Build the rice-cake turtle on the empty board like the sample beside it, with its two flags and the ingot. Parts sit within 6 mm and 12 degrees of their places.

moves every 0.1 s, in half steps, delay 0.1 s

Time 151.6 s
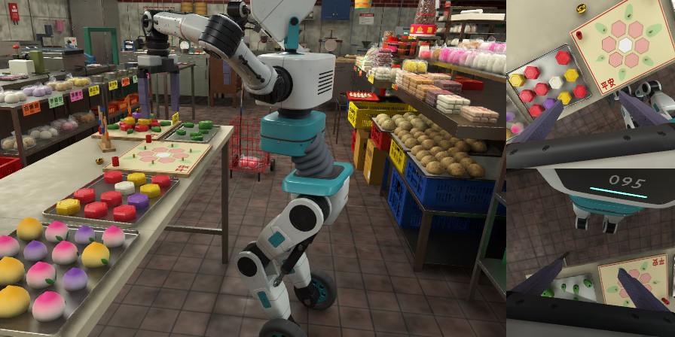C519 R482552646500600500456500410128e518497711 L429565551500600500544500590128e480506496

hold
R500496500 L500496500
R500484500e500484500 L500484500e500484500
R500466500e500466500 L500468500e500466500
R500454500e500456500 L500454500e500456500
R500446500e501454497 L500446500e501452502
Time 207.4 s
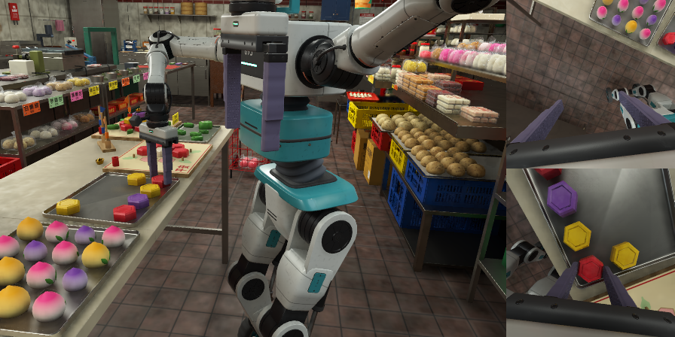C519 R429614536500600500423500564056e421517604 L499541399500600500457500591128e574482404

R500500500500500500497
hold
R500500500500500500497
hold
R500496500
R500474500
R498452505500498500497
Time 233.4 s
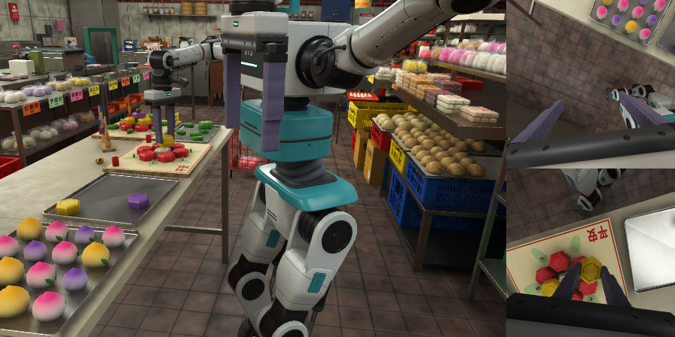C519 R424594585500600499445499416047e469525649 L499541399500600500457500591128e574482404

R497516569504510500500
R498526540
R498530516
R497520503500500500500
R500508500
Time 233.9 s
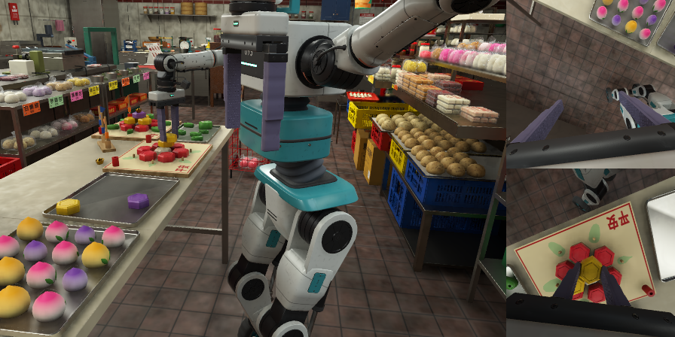C519 R424599598500600500440500420045e477527650 L499541399500600500457500591128e574482404

hold
hold
hold
hold
R500518500
R500536500
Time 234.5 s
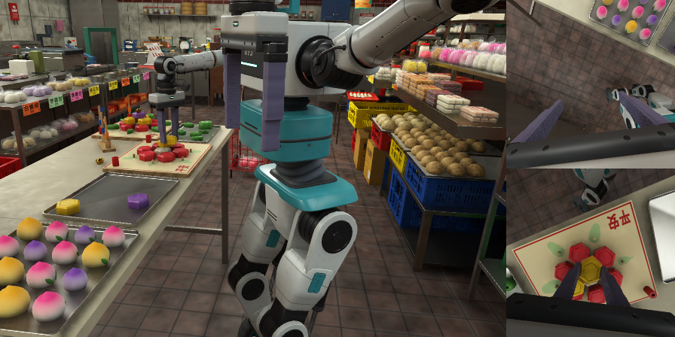C519 R424601597500600500440500420045e477527650 L499541399500600500457500591128e574482404

R500534500
R500524500e497504499
R499512498
hold
R500500500
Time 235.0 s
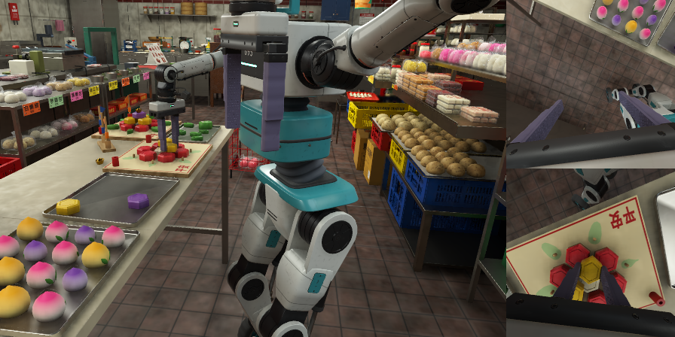C519 R423607597500600500440500420045e475527650 L499541399500600500457500591128e574482404

hold
R500500500500500500517
hold
hold
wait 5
R500474500500502500500
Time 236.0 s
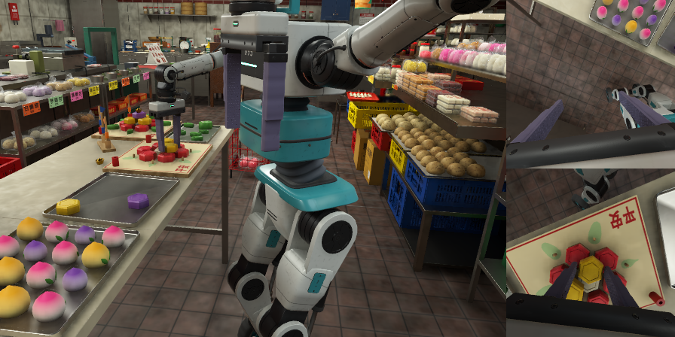C519 R423607597500600500440500420062e475527650 L499541399500600500457500591128e574482404

R496450491500506500500
R484452457500514500500
R469470422500524500500
R458490401500536500500
R456504391500542500500
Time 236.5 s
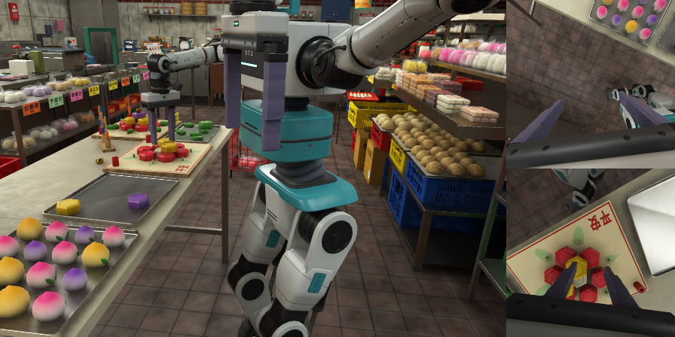C519 R417598583500600500427500432062e459521645 L499541399500600500457500591128e574482404

R456512386500548500500
R456514386500550500500e387456409
R454512387498554501500e403460400
R452512386498556501500e417472396
R454512387498556501500e427488390
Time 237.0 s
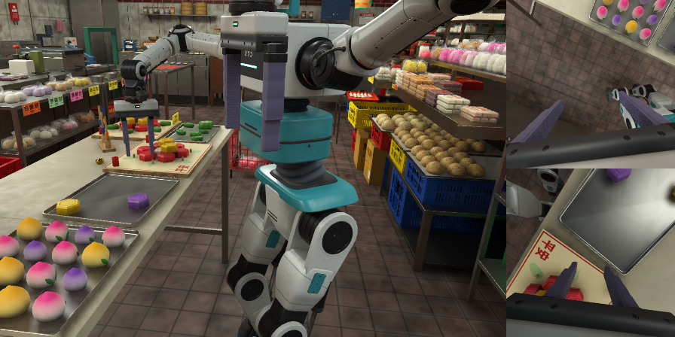C519 R405601552500600501404501473062e429510618 L499541399500600500458500591128e574482404

R454514387498556501500
R453514385498558501500
R453514385499556503500
R452512386499554503500
R452512388499552503500
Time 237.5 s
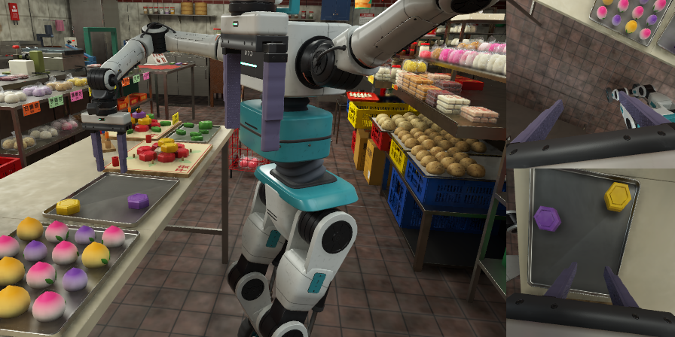C519 R393605521501600501403500525062e417511586 L499541399500600500457500591128e574482404

R453514390499550503500
R455514393499544503500
R457512403497536503500
R462510416496530502500
R467508433498522501500
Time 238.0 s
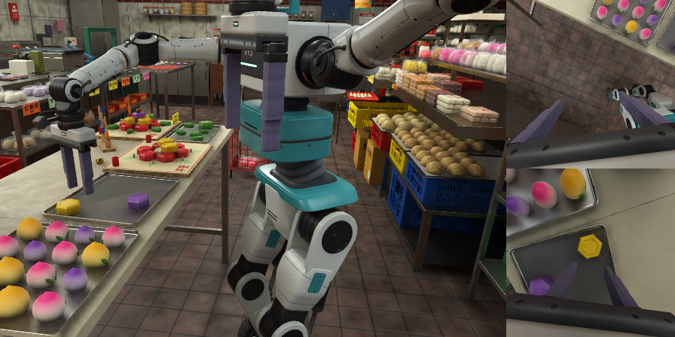C519 R383608493501600500420501560062e418519556 L499541399500600500457500591128e574482404

R475506452499516503500
R485504474
hold
hold
hold
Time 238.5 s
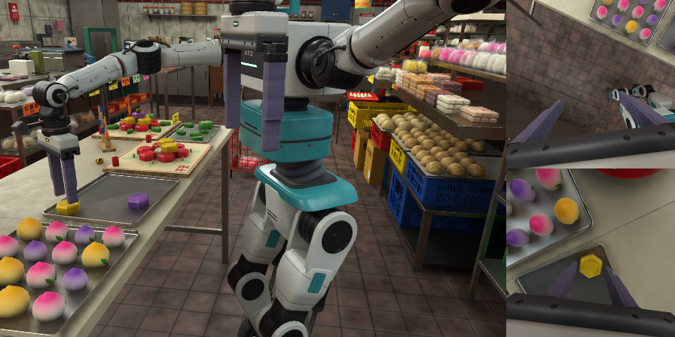C519 R380609486500600500424500565062e421523546 L499541399500600500457500591128e574482404

hold
hold
R500522500
R502540499500498500500
R502532499
R500510500
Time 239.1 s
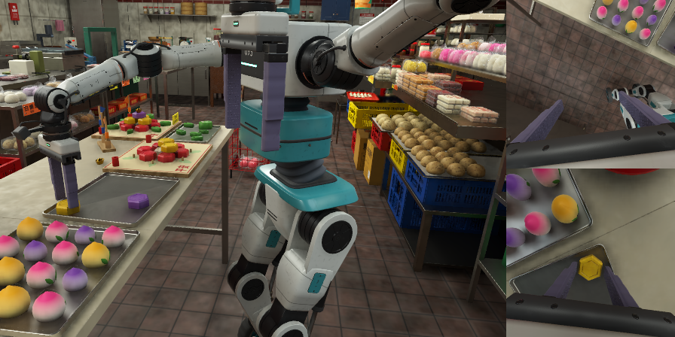C519 R380614486500600500423500564062e422526545 L499541399500600500457500591128e574482404

hold
hold
hold
R500500500
R500500500500500500497
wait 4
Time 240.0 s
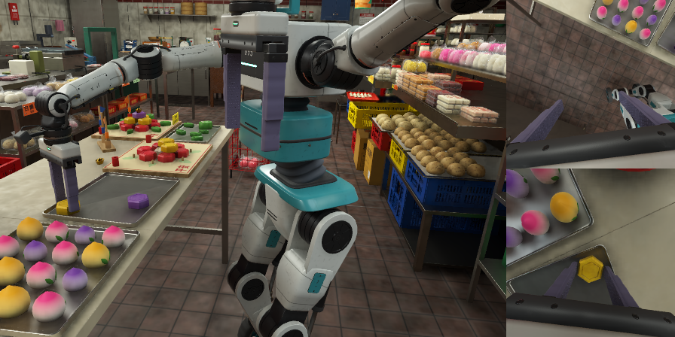C519 R380614486500600500423500564059e422526545 L499541399500600500457500591128e574482404

R500500500500500500497
hold
R500500500500500500497
hold
R500500500500500500497
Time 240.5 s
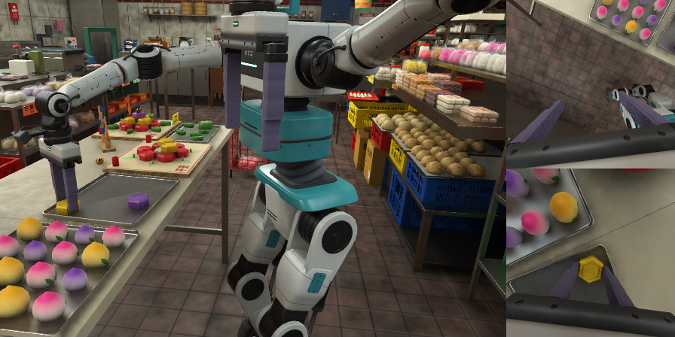C519 R380614486500600500423500564053e422526545 L499541399500600500457500591128e574482404

hold
hold
R501486502
R502458504500502500497
R505442526500504500500
R516446567502506499500
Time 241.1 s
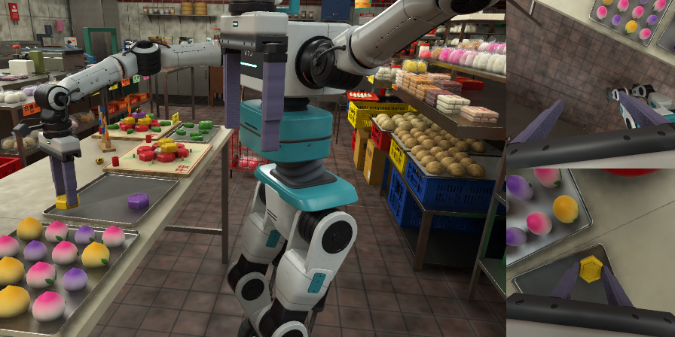C519 R380607488500600500424500565050e419521550 L499541399500600500457500591128e574482404

R523458601502510499500e475442621
R529470618499512498497e485448633
R533480625499514498500
R532484627501514497500
R532486627501516497500
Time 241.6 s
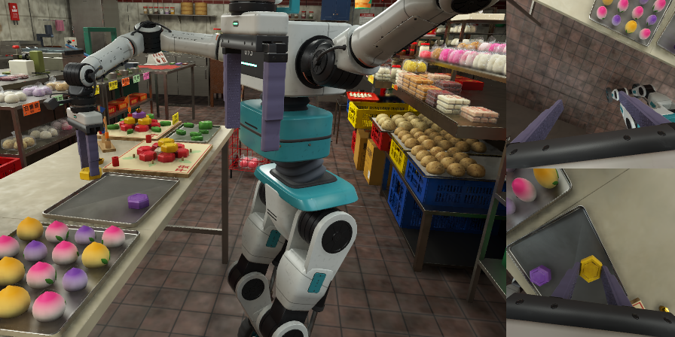C519 R387599519499600499432500573048e417509585 L499541399500600500457500591128e574482404

R532486626501518497497
R532484626501518497500
R531484628502516499500
R532484627502516499500
R532484626501516497500e573508606
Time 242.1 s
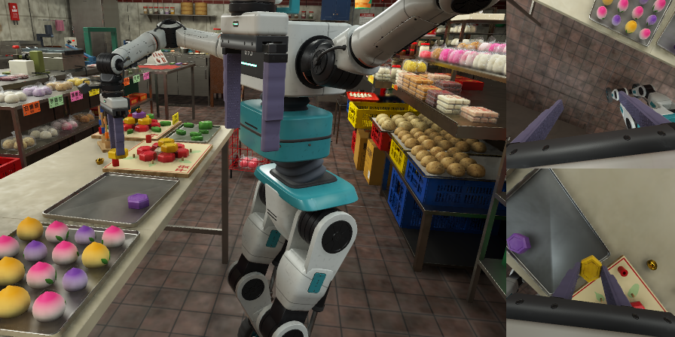C519 R396594553499600499445500583047e430508618 L499541399500600500457500591128e574482404

R530486626501516497500
R530486626504516498497
R531488624504514498500
R529490618502512499500
R525500605501510497500
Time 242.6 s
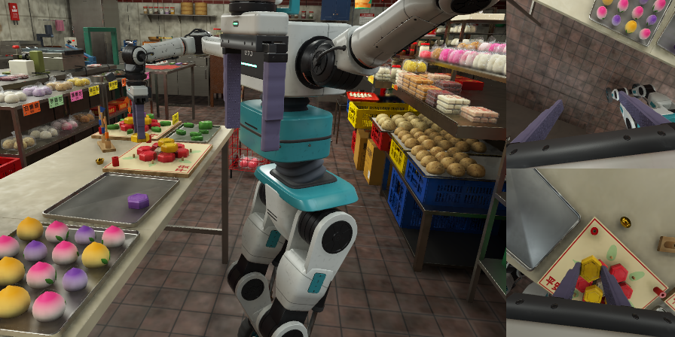C519 R404591586499600499456500590046e454518642 L499541399500600500457500591128e574482404

R520514587501508497500
R512526560502506499500
R506532530
R503528507
R500514500502500499500
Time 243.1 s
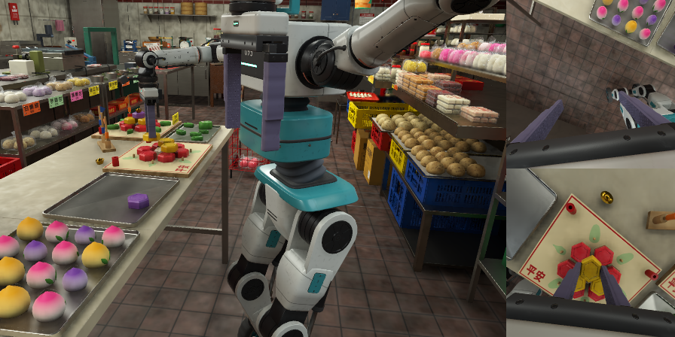C519 R407597599500600499460500592045e465524647 L499541399500600500457500591128e574482404

hold
hold
hold
R498518501
R498538501
R499538503
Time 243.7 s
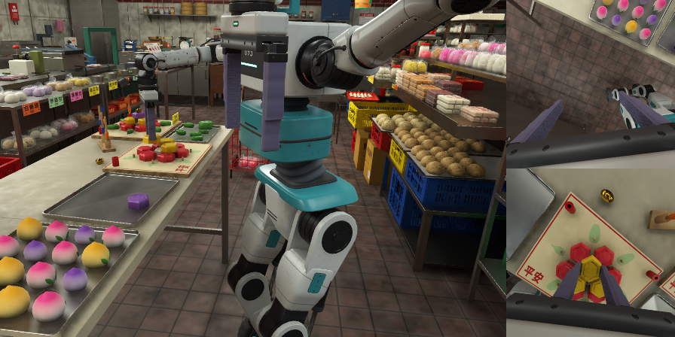C519 R407600599500600500460500592045e464523647 L499541399500600500457500591128e574482404

R501526502
R500512500
hold
hold
hold
R500500500500500500517
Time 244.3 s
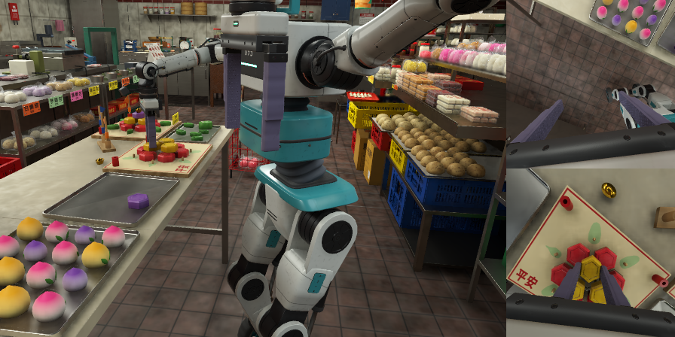C519 R407605599500600500460500592045e463523646 L499541399500600500457500591128e574482404

hold
hold
hold
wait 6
R500472496
R502446484500502500500
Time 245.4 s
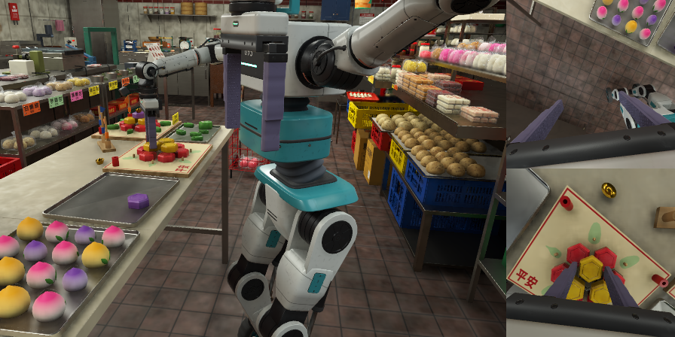C519 R407604599500600500460500592062e463523647 L499541399500600500457500591128e574482404

R508454447500508500500
R514478405500514500500
R518498379500518500500
R520512372500520500500
R521518370499522498500e400462423
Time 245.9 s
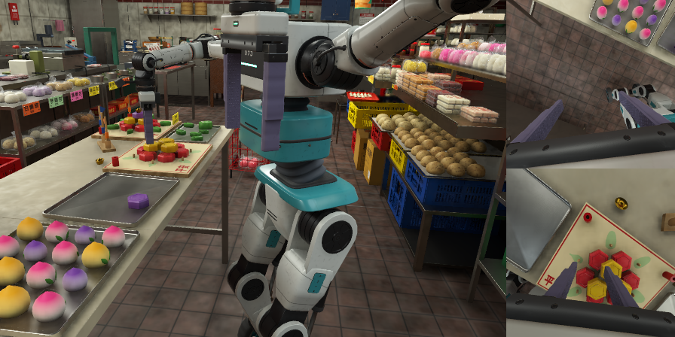C519 R410597578500600500471499596062e448516638 L499541399500600500457500591128e574482404

R521520370499524498500e403462411
R521520370498526501500e410470395
R519518370498526501500
R521516370497526499500
R520518368498524501500
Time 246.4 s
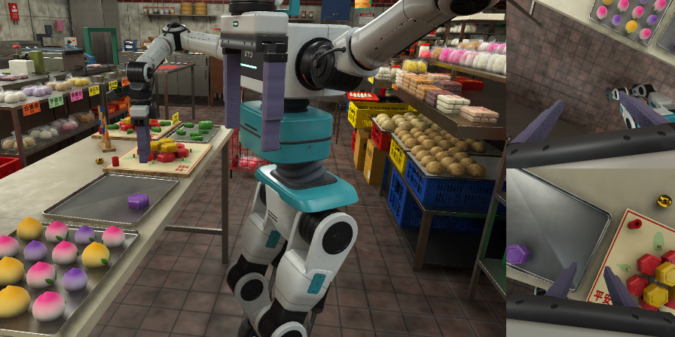C519 R416602542500600501493499600062e424509608 L499541399500600500457500591128e574482404

R518520368498524501500
R518518373498522501500
R516516385498518501500e480506387
R513514399498514501500
R509512418498510501500
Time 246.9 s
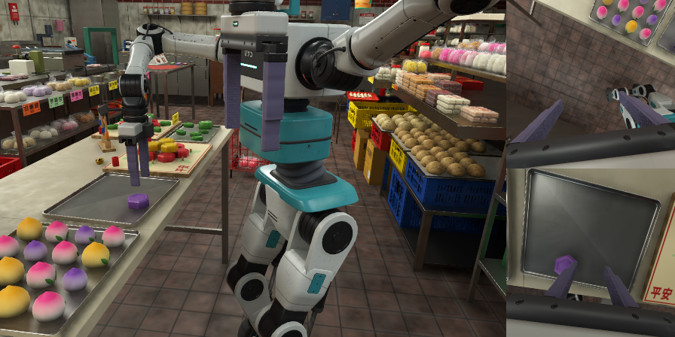C519 R421607509500600501513499599062e416512575 L499541399500600500457500591128e574482404

R509510440498508501500
R503504466
hold
hold
hold
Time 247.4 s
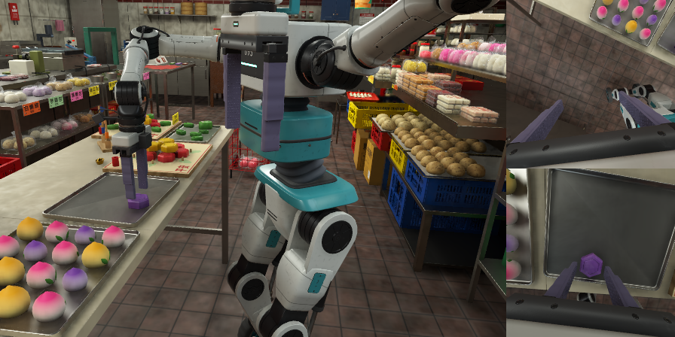C519 R422608498500600500517500598062e416513567 L499541399500600500457500591128e574482404

hold
R501518502
R501536502
R499540503
R498530501
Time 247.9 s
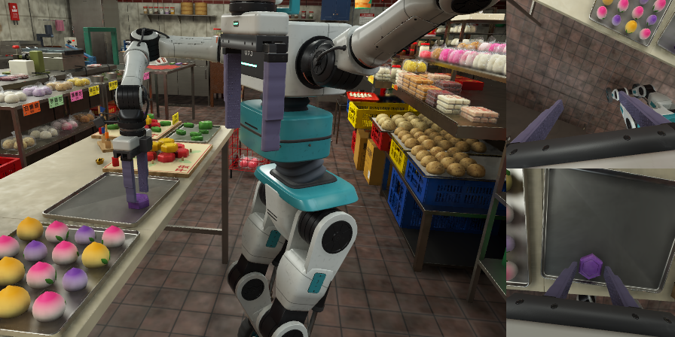C519 R422613498500600500517500598062e416517567 L499541399500600500457500591128e574482404

R500516500
R500506500
hold
hold
R500500500500498500497
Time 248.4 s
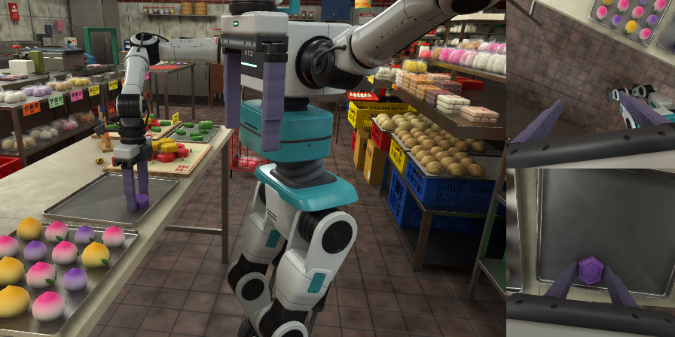C519 R422617498500600500517500598062e416518566 L499541399500600500457500591128e574482404

hold
hold
hold
R500500500500500500497
hold
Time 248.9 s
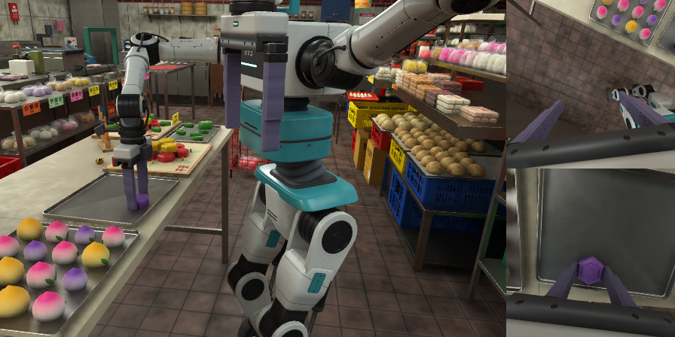C519 R422617498500600500517500599056e416518566 L499541399500600500457500591128e574482404

R500500500500500500497
hold
R500500500500502500497
hold
R500494500
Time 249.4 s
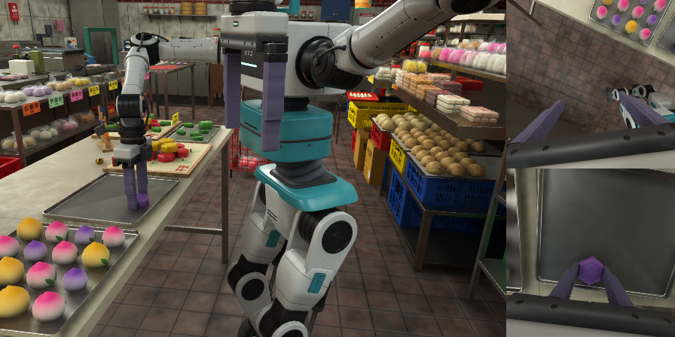C519 R422617498500600500517500598052e416518566 L499541399500600500457500591128e574482404

R501470502
R498444512500500500497
R497438549500506500500
R494446589499510498500
R493460616499512498500e512468621
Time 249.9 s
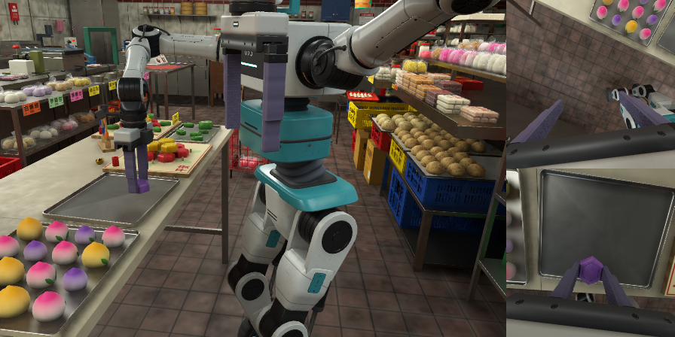C519 R422604508500600500521500598050e416511579 L499541399500600500457500591128e574482404

R493470627502514499497e523474627
R492474629502518499500e537486632
R493476631502518499500e551496635
R494476633502518499500e566508635
R494476633502520499497e580516627
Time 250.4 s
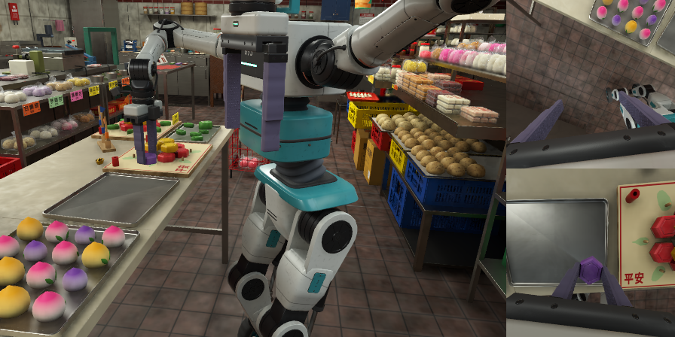C519 R419597543500600499536501593048e428508616 L499541399500600500457500591128e574482404

R491476632502520499500
R491476632502518499500
R491476632502518499500
R491476632502518499500
R491478628504516498500
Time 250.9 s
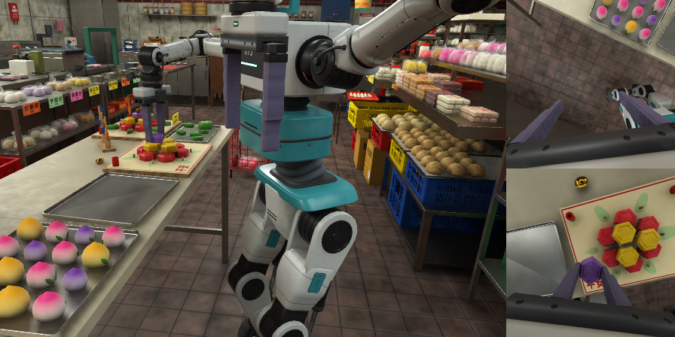C519 R417590579500600498552502585047e457519643 L499541399500600500457500591128e574482404

R493484621504514498497e589550536
R492498603502510499500
R494514583502508499500
R495528550
R498532520503502501500
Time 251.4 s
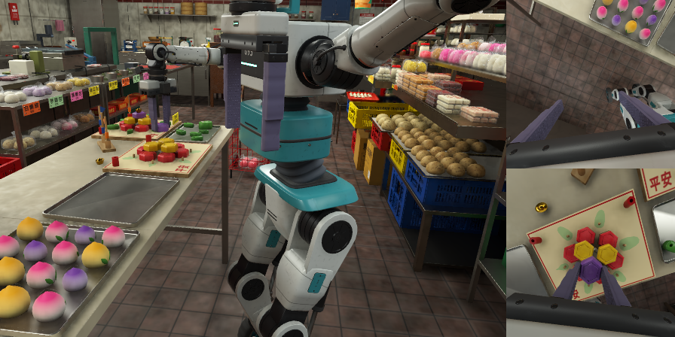C519 R416591603501600499559501580046e474528650 L499541399500600500457500591128e574482404

R500522504
hold
hold
hold
R501518502
R501536502
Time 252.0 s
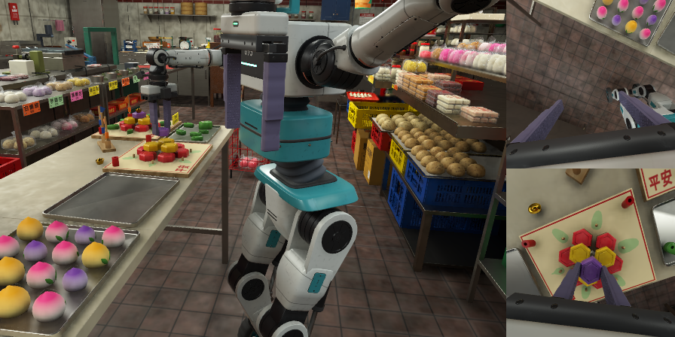C519 R415594603500600500560500580045e475528650 L499541399500600500457500591128e574482404

R501536502
R498524501
R500512500
R500504500
hold
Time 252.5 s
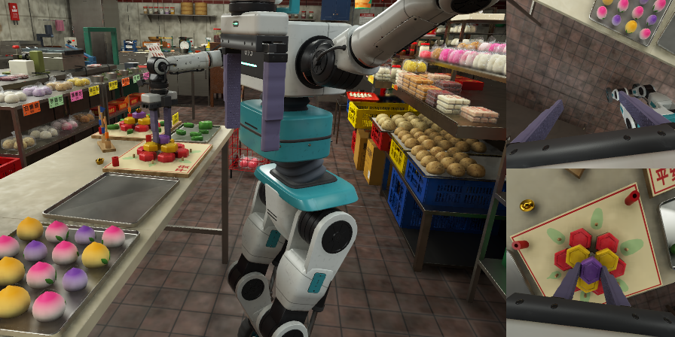C519 R416601604500600500560500580045e475527650 L499541399500600500457500591128e574482404

hold
R500500500500500500517
hold
hold
hold
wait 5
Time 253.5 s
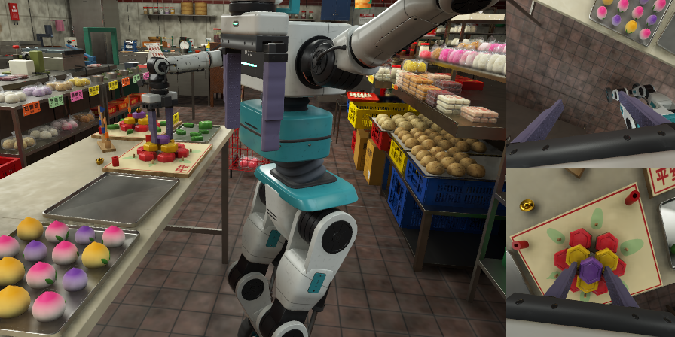C519 R416601604500600500560500580062e475527650 L499541399500600500457500591128e574482404

hold
R497470499500502500500e497508497
R488444497500508500500e487506495
R454440483500526500500
R415452469500546500500
R390466460502562499500
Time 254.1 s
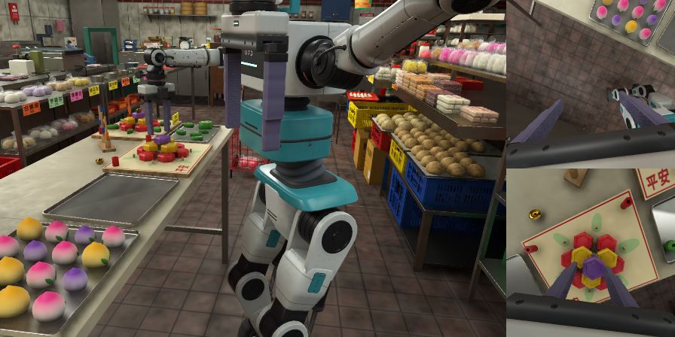C519 R409591601500600500570500571062e465523647 L500541399500600500457500591128e574482404

R382478457502570499500
R382482457500574500500
R380486458499574503500
R378496458501568502500e410460412
R385512460501560502500e415472403
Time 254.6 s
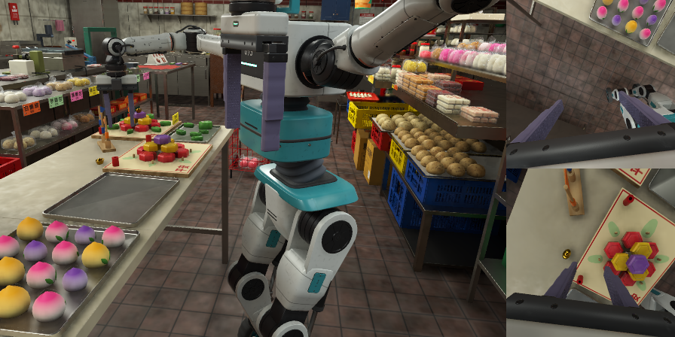C519 R377585589501600500599499513062e436509627 L499541399500600500457500591128e574482404

R424548474501540502500
R468580492501518502500
R491582504
R497566503499500503500
R500538500499500503500
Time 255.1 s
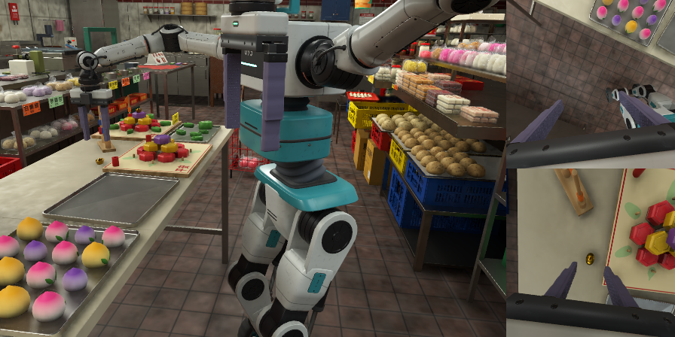C519 R363600585501600500599499488062e427513616 L499541399500600500458500591128e574482404

hold
R501500502
hold
R501500502500500500472
R500506504
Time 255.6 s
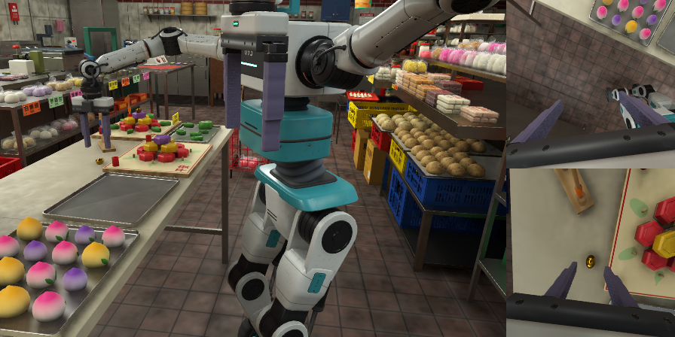C519 R363603585500600500599500488062e427514616 L499541399500600500457500591128e574482404

R501516506
R502538504
R501558502
R498560501
R500548500
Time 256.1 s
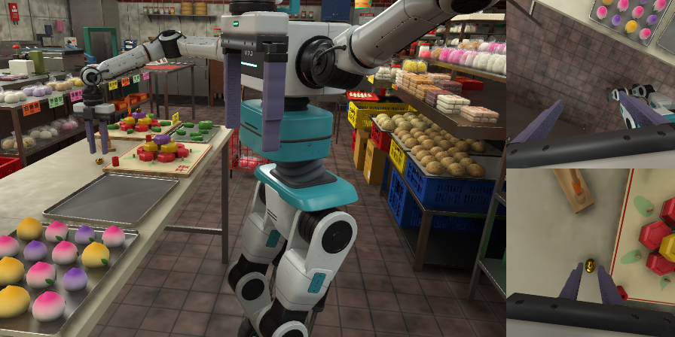C519 R363613586500600500599500488034e426518614 L499541399500600500457500591128e574482404

R500526500
R500508500
hold
hold
R500500500500500500496
hold
